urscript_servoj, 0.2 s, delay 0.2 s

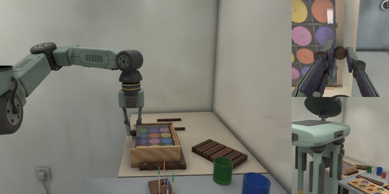R joints -73 107 83 124 72 86 -117, 607 58 85, 0 0 -100, -91 41 0, 20. Torso joints 619. Base. Camera 389 -572 386, 38 89 -26, 91 -40 -4
servoj([-1.2799, 1.8678, 1.4512, 2.1729, 1.2562, 1.5021, -2.0444])
rq_move(212)
set_torso([0.619])
set_base([0.000, 0.000, 0.0000])

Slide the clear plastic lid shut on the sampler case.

servoj([-1.2402, 1.8627, 1.4606, 2.1356, 1.2673, 1.5028, -2.0499])
rq_move(255)
set_base([0.000, 0.000, 0.0001])
